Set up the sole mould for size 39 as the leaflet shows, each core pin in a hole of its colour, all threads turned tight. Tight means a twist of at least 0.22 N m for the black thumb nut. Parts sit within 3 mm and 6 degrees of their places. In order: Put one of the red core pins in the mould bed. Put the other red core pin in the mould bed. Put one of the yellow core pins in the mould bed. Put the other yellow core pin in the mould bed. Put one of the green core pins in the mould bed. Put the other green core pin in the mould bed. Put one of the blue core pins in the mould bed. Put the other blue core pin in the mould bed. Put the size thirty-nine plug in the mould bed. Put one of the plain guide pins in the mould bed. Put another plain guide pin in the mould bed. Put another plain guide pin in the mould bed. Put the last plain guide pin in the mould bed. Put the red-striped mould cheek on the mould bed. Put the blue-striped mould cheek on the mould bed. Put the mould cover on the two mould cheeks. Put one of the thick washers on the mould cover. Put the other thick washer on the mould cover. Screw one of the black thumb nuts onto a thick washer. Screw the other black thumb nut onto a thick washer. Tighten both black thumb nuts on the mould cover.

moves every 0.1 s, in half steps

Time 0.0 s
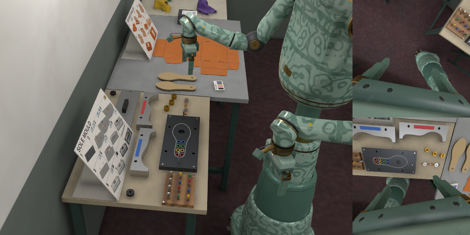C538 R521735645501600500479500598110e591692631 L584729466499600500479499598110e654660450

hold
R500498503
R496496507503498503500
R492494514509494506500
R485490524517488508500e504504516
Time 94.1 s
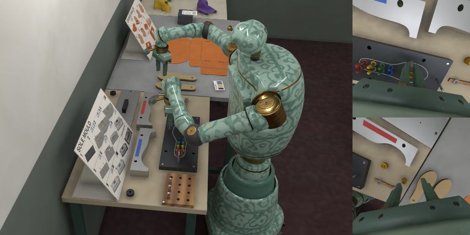C538 R490779704500600500441500580050e550732743 L503798623500600499508501600011e529761555

L498500568e507498568
L499510541
L500520520
L500514506
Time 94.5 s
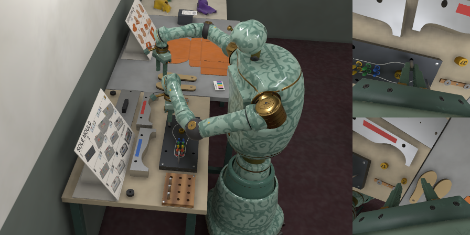C538 R490779704500600500441500580050e550732743 L502801631499600500508500600011e530761565

L500504500
L500500500
hold
hold
L501504499
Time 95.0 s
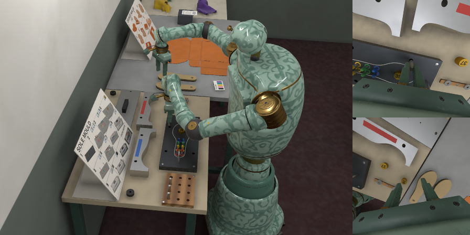C538 R490779704500600500441500580050e550732743 L502801631499600500508500600011e530762566

L501510499
L501512499
L501510499
L500512500
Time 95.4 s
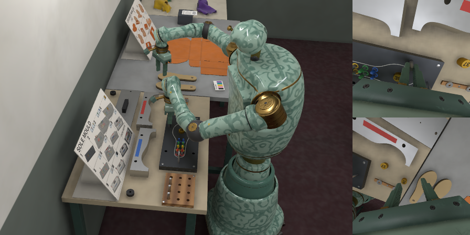C538 R490779704500600500441500580050e550732743 L502804631499600500508500600011e531763565

L500514500
L501514499
L501512499
hold
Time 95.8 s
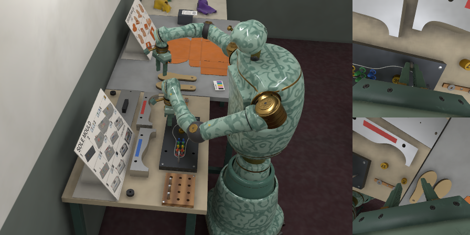C538 R490779704500600500441500580050e550732743 L502807631499600500508500600011e532765566

hold
hold
L500502500501500499512
hold
L501502501500500500500
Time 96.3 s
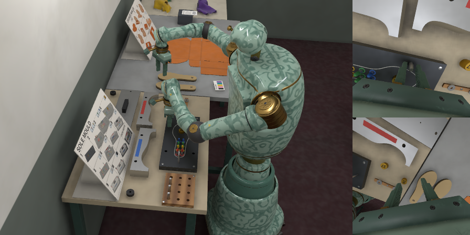C538 R490779704500600500441500580050e550732743 L502807631500600500508500600023e532765566

hold
L501486499
L501466496
L501452484
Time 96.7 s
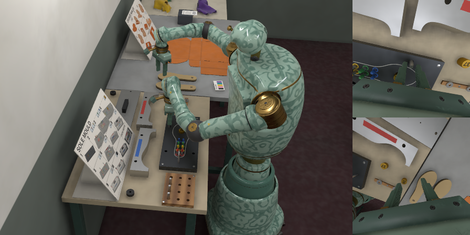C538 R490779704500600500441500580050e550732743 L502802631499600500508500600023e531763565

L501448465
L502460441e485484441
L500480417e493498421
L502494401e502502407
